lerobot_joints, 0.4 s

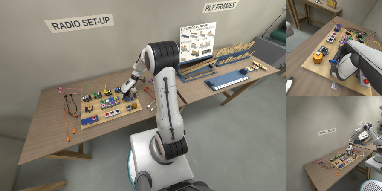R joints -2 32 104 -120 -82 93, 479 131 13, -30 -6 -95, -12 99 -2, 0, tips 24 52 155, 26 82 157, 9 62 106, -14 57 94, -30 56 84. Torso joints 508. Base. Camera 12 138 714, 57 -14 -81, -25 -97 0
{"j1.pos": -1.7, "j2.pos": 31.9, "j3.pos": 104.4, "j4.pos": -119.7, "j5.pos": -82.0, "j6.pos": 92.9, "grip.pos": 0, "thumb_x.pos": 24.3, "thumb_y.pos": 52.4, "thumb_z.pos": 154.9, "index_x.pos": 25.7, "index_y.pos": 81.6, "index_z.pos": 157.0, "middle_x.pos": 8.6, "middle_y.pos": 62.2, "middle_z.pos": 106.4, "ring_x.pos": -14.2, "ring_y.pos": 57.0, "ring_z.pos": 93.8, "little_x.pos": -30.0, "little_y.pos": 55.5, "little_z.pos": 84.3, "t1.pos": 507.8, "forward.pos": 0.0, "left.pos": 0.0, "turn_left.pos": 0.0}

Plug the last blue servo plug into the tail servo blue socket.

{"j1.pos": -3.8, "j2.pos": 42.6, "j3.pos": 90.4, "j4.pos": -118.3, "j5.pos": -100.6, "j6.pos": 112.5, "grip.pos": 0, "thumb_x.pos": 21.5, "thumb_y.pos": 52.4, "thumb_z.pos": 154.8, "index_x.pos": 25.7, "index_y.pos": 80.4, "index_z.pos": 156.5, "middle_x.pos": 8.9, "middle_y.pos": 62.0, "middle_z.pos": 105.8, "ring_x.pos": -14.3, "ring_y.pos": 57.7, "ring_z.pos": 93.1, "little_x.pos": -29.9, "little_y.pos": 55.6, "little_z.pos": 83.7, "t1.pos": 507.7, "forward.pos": 0.0, "left.pos": 0.0, "turn_left.pos": 0.0}
